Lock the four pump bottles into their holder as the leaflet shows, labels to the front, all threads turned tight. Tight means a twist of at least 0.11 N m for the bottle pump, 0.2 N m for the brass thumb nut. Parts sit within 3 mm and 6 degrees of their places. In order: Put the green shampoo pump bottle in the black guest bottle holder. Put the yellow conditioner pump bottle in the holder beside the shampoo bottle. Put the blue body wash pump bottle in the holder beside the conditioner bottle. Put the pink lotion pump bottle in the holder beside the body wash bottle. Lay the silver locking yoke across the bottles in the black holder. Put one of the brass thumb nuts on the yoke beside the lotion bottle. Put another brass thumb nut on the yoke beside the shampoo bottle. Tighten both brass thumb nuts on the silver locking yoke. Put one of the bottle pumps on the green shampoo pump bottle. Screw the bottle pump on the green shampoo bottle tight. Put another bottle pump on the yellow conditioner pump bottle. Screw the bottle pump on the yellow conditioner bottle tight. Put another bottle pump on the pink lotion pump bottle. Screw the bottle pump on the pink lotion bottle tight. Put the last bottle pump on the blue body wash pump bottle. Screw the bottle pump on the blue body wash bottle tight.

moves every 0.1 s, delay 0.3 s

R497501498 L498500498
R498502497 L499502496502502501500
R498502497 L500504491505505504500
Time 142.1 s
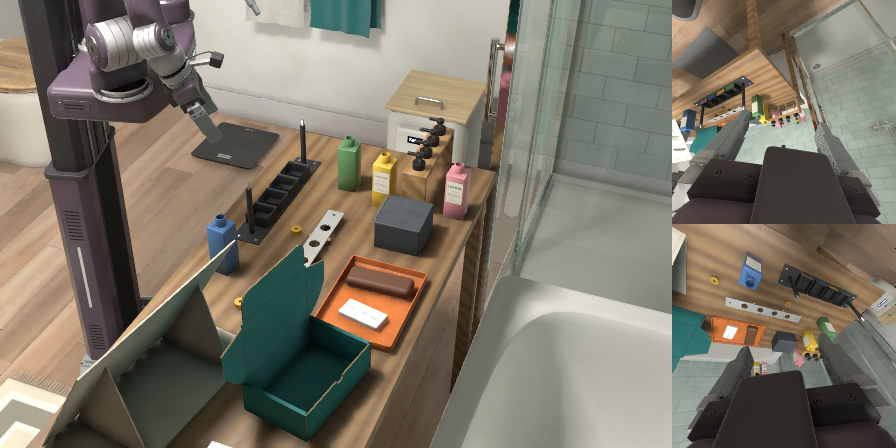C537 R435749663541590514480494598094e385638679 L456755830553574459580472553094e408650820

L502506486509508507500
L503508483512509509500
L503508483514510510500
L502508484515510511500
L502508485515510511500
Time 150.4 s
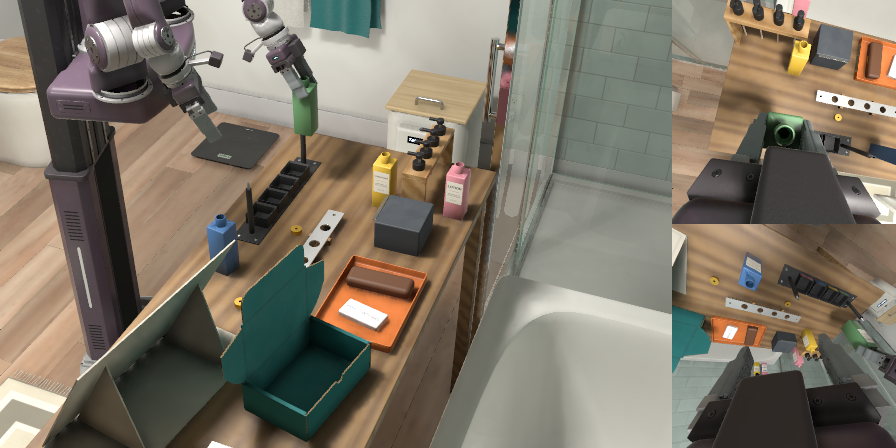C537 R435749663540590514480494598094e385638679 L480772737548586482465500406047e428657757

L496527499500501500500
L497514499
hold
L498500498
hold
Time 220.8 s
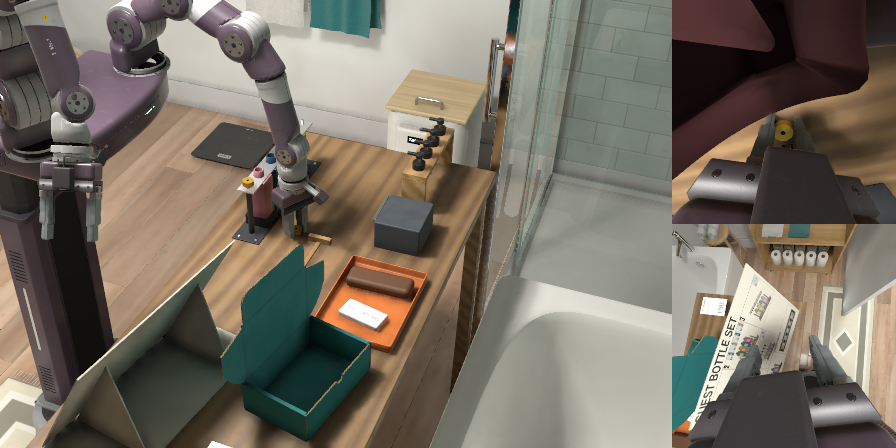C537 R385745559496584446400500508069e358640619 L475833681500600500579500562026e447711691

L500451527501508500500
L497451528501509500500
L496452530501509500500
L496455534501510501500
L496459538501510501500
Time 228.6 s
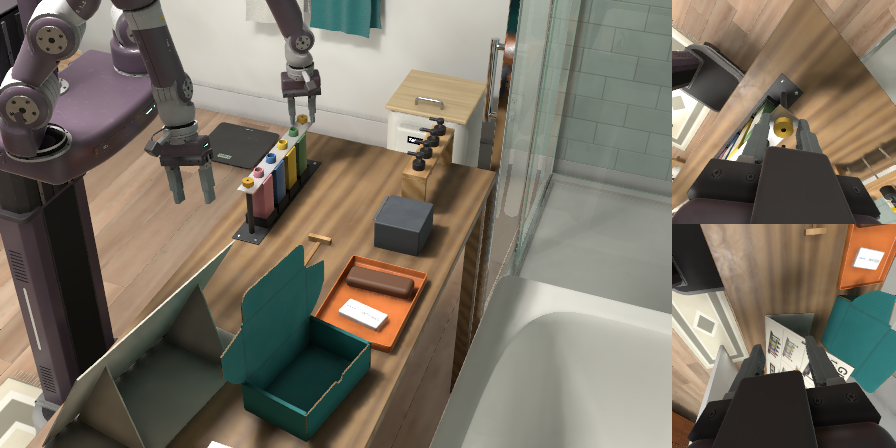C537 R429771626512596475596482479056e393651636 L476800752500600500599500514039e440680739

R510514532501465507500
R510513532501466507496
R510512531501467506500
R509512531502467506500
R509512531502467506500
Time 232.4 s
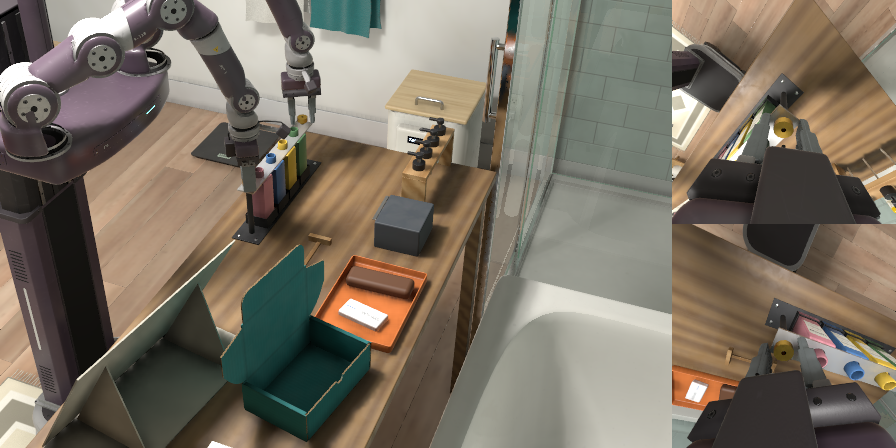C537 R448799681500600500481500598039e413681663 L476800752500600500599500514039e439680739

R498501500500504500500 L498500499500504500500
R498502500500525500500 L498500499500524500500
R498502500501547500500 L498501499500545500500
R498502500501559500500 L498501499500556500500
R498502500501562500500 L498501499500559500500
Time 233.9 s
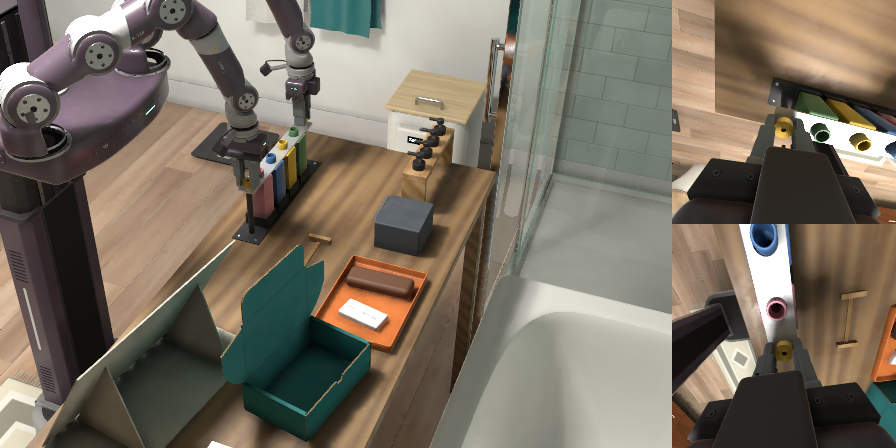C537 R448799680500600499590499456026e412681664 L476800752500600499460499408026e440680739

R499502500501563499500 L498501499501560499500
R499502500501562500500 L498501499501559499500
R499502500501562500500 L498501499501559499500
R499502500501562499500 L498501499501559499500
R499502500501562499500 L498501499500559500500
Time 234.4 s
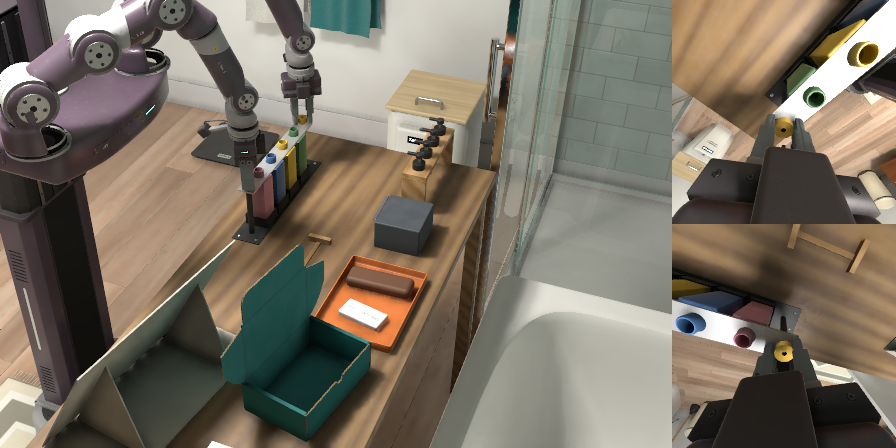C537 R448799680500600499501499400026e412681663 L476800752500600499400500491026e439681739

R499502500501562499500 L498501499500555500500
R499502500501562499500 L498501499500535499500
R499502500501562499500 L498501499500514499500
R499502500501562499500
R499502500501562499500 L498501499500500500500
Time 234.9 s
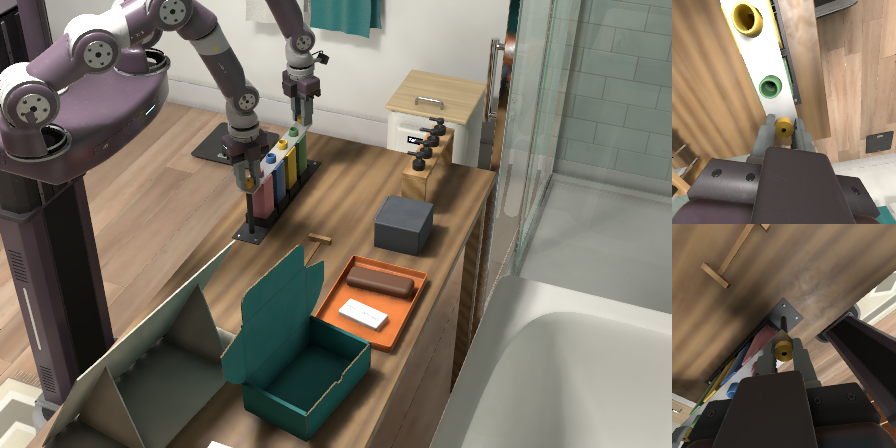C537 R448799681500600499411499454026e413681663 L476800752499600499439500580026e439681739

R499502500501562499500
R498502499501558499500
R498502499501538499500
R498502499500516499513 L498501499500499500513
hold
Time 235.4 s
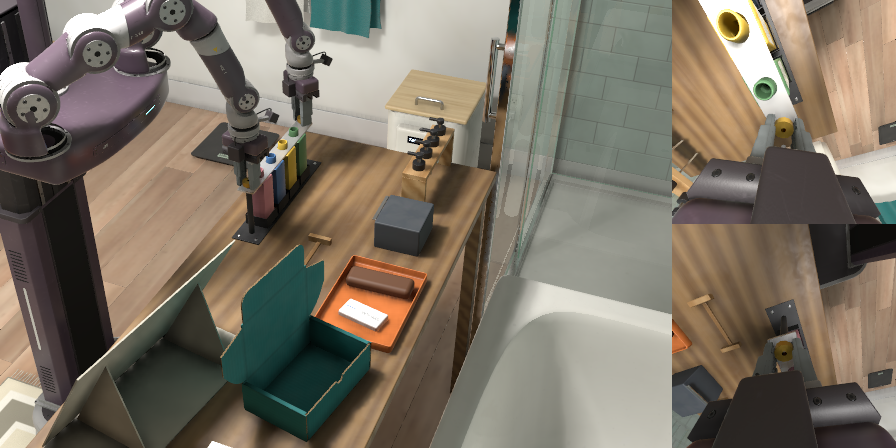C537 R448799681500600500419500558026e412682663 L476800752500600499444500583026e439681739

hold
hold
R498500499500496500500 L498499499500496499500
R498499499500475500500 L497498499500476500500
R498499499500453500500 L498498499500453500500
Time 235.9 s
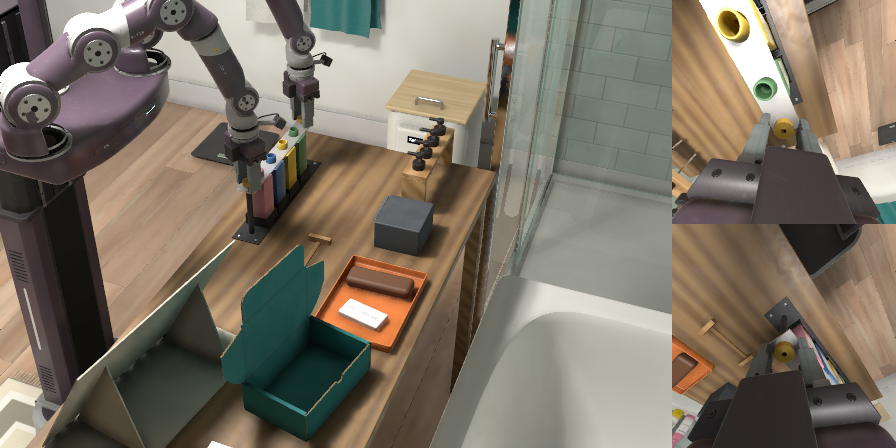C537 R448800681500600500435501576039e412682663 L477800752499600499443500582039e439681739

R498500499500441500500 L498499499500441500500
R498500499499439500500 L498500499499439500500
R498500499499438500500 L498500499499438500500
R497501500499438500500 L498499500500438500500
R497501499500438500500e508511503 L498499499500438500500
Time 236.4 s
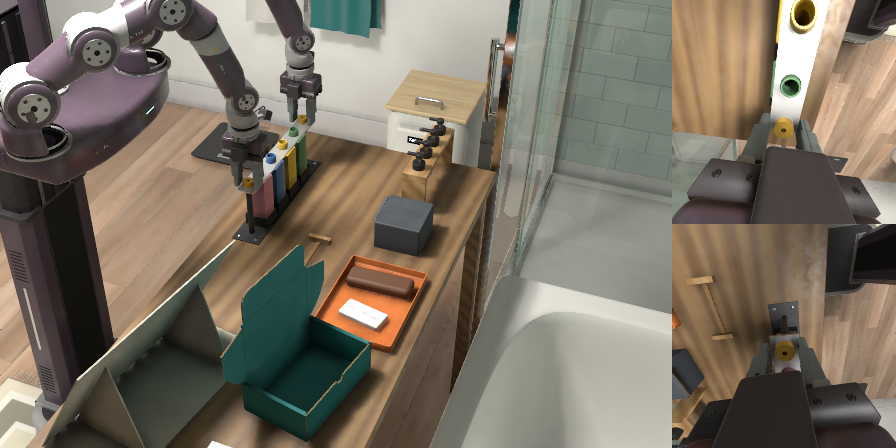C537 R448799681500600500402500519039e412681663 L476800751500600499405500530039e439680739

R498501499500438500500e507510502 L498499499499438500500e508513503
R499501499500439500500 L498500499499439500500
R497501499499439500500 L497501499499439501500
R498499499499439500500 L498499499500439500500
R498500499499438500500 L498500499500438500500
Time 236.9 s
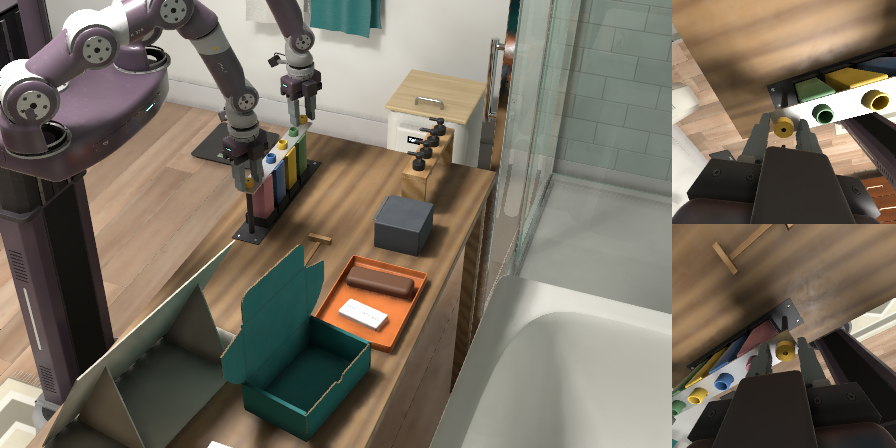C537 R448800681500600500440500420039e413681663 L476800751500600499431499428039e439680739

R498501499499438500500 L498500499499438500500
R498501499500439500500 L498500499499438500500
R498501499500439500500 L498499500499439500500
R498500499499438500500 L498499499499439500500
R497500499499438500500 L498499499499438500500
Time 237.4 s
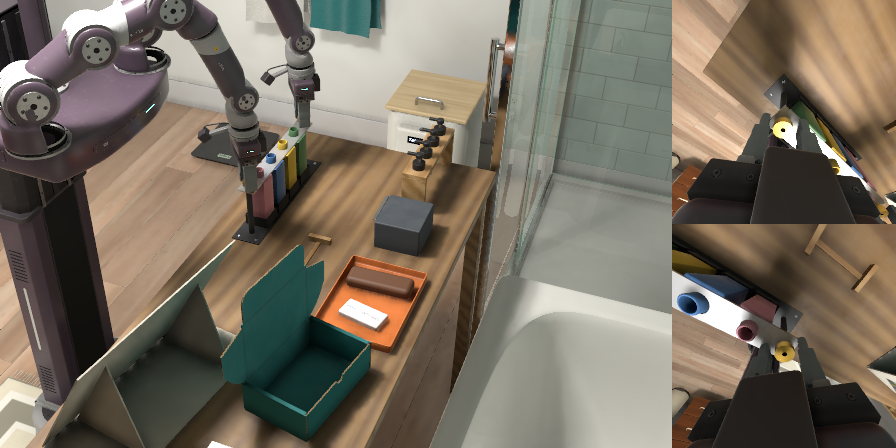C537 R448799681500600500544499410039e412681663 L476800751500600499534499406039e439680739

R497500499499439500500 L498500499500438500500
R498501499500439500500 L498500499500439500500
R498501499500438500500 L498500499500439500500
R498500499500439499500 L498500499499439500500
R498500500499439499500 L497500499499438500500
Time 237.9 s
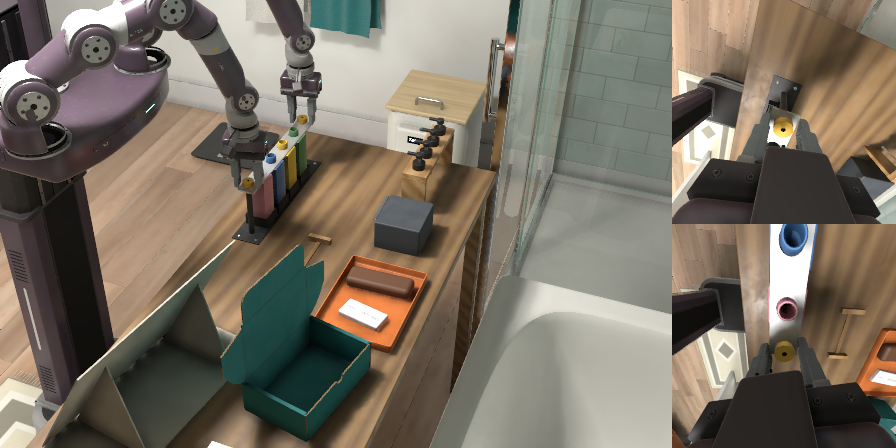C537 R448799681500600500600500499039e412681663 L477800752500600499599500488039e439680739

R498500500499438500500 L497499500500438500500
R498501499499439500500 L498499500500439500500
R498501499500439500500 L498500499500439500500
R498501499500443500500 L498500498499443500500
R498500499500463500500 L498499499500463500500
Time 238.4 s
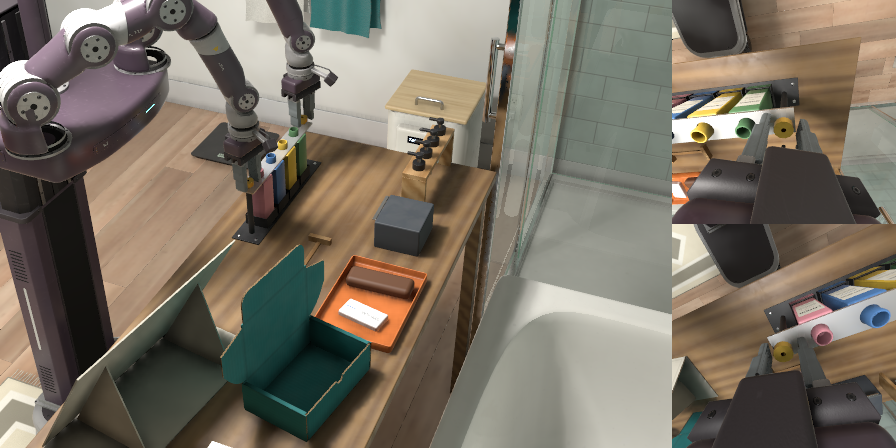C537 R448799681500600499545500589039e412681663 L476800752500600499555501584039e440680739

hold
R497500499500498499500
L498500499
R498501499500500500500
hold
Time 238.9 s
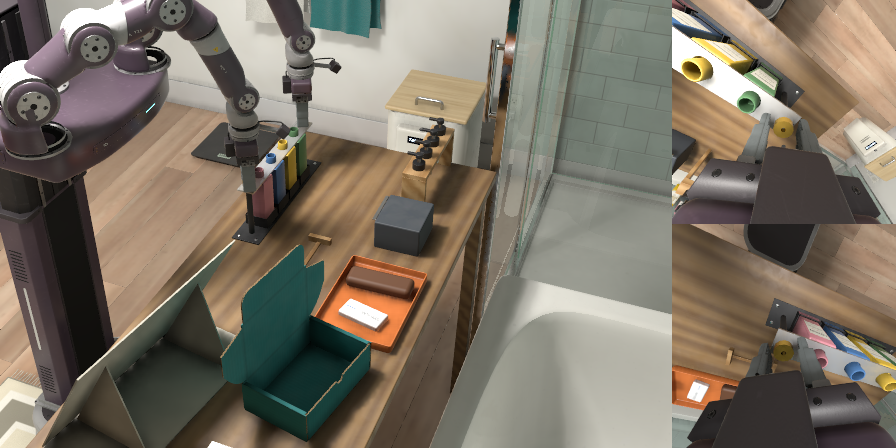C537 R448799681500600500481500598039e412681663 L476800752500600499492501600039e440680739

hold
R498500499500500500474 L498500499500500500474
R498500498500504500500 L498500499500504499500
R498500499501525500500 L498499499500524499500
R498500499501547500500 L498499499500547499500
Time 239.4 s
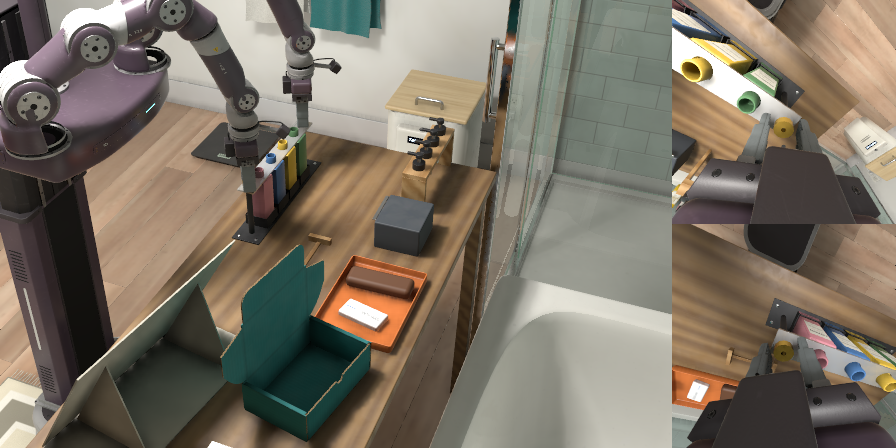C537 R448799681500600500481500598038e412682663 L477800752500600499493500600039e440680739

R498500499501559500500 L498499499501559500500
R498500499501561500500 L498499499501561499500
R498500500501562500500 L498499499501562499500
R498500500501562500500 L498499499501562499500
R498500500501561499500 L498499499501561500500
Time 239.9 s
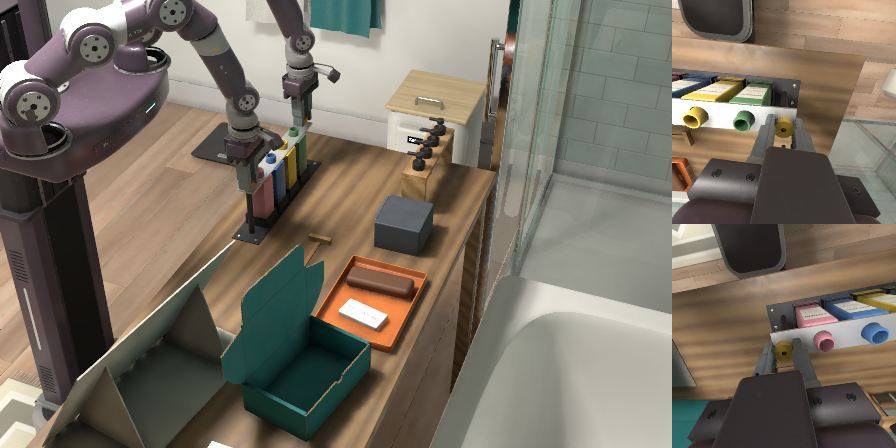C537 R448799680500600500546500589026e412682663 L477800752500600499555501583026e440680739

R499500500501561499500 L498499499501561500500
R499500500501561500500 L498499499501561499500
R499500500501562500500 L498499499501562499500
R499500500501562499500 L498499499501561499500
R499500500501562499500 L498499499501561500500
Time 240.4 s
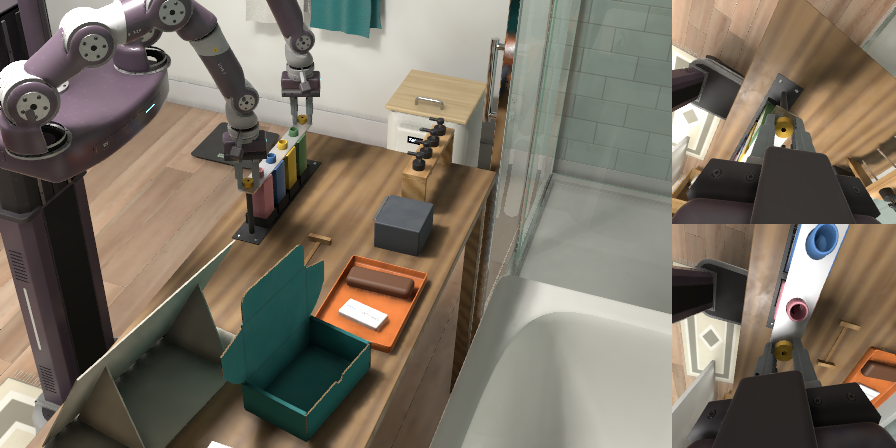C537 R448799680500600500600500499026e412682663 L476800751500600499599500487026e440680739

R500500500501561499500 L498499499501562500500
R500500500501561499500 L498499499501562500500
R500500500501561499500 L498500499501562499500
R500500500501562499500 L498500499501562499500
R500500499501562499500 L498499499501561500500
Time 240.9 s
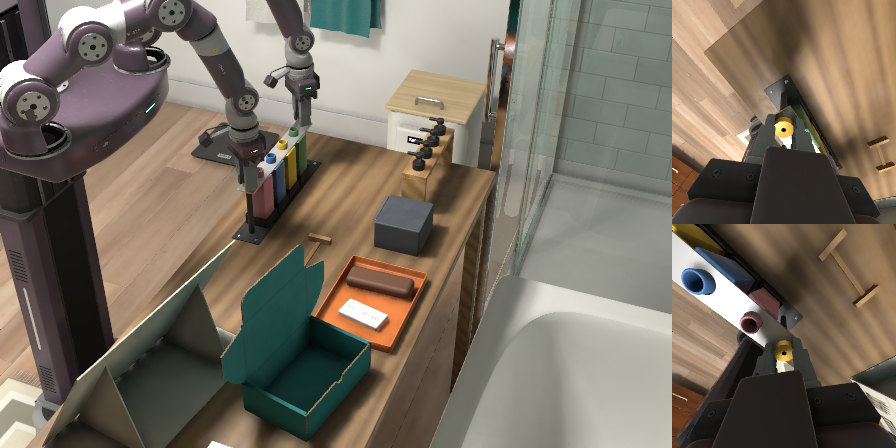C537 R448800680500600499544500410026e412682663 L476800752500600499533499406026e440680739

R500500499501561499500 L498499499501561500500
R500500499501561499500 L498499499501562499500
R500500499501562499500 L498499499501562499500
R500500499500562499500 L498500499502561499500
R500500498500562499500 L498500499502561499500
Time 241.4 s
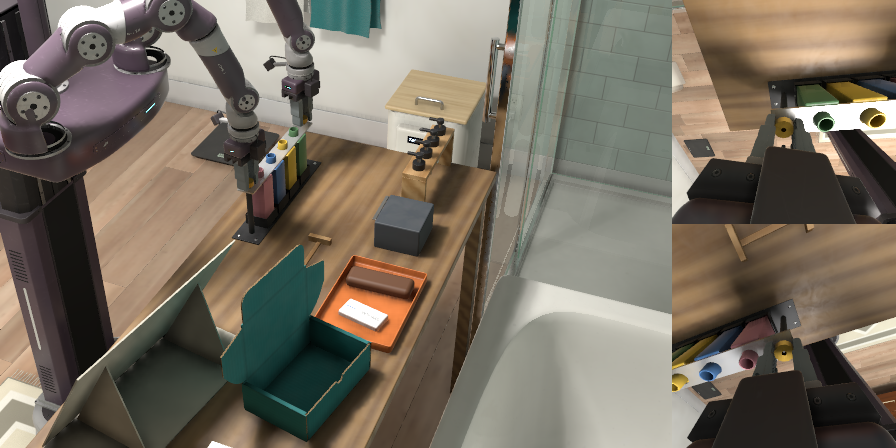C537 R448800681499600500439499421026e412682663 L476800752500600498430499428026e440680739

R500500498501561499500 L498500499501561499500
R499500498500561499500 L498499499501561499500
R499500498500562499500 L498499499501562499500
R499500498500558499500 L498499499501558499500
R499500498500537499500 L498499499500537499500
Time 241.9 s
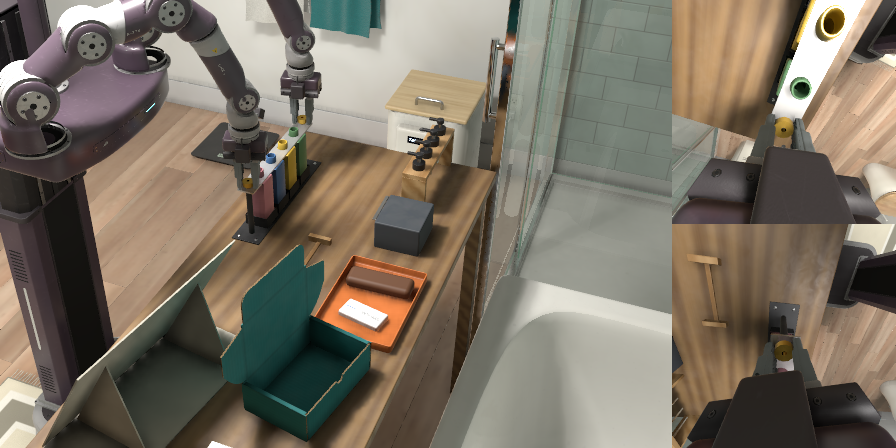C537 R448800681499600500402499519026e412682663 L476800752500600499405500530026e440680739

R498500498500514499514 L498499499500514499513
hold
hold
L498500499500500500500
R498501500500496500500 L498500499500496500500
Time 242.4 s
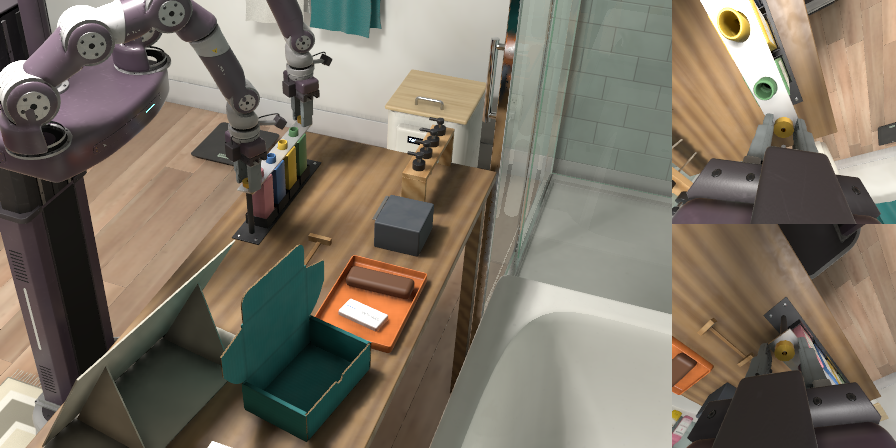C537 R448800680500600500434500576040e412682663 L477800752500600499443501582039e440680739

R498501500500476500500 L498500499500476500500
R498500499500453500500 L498500499499453500500
R498500499500441499500 L498500499499441500500
R498500499500439499500 L498499499499438500500
R498500499499439500500e507512502 L498499499500438500500e506514503
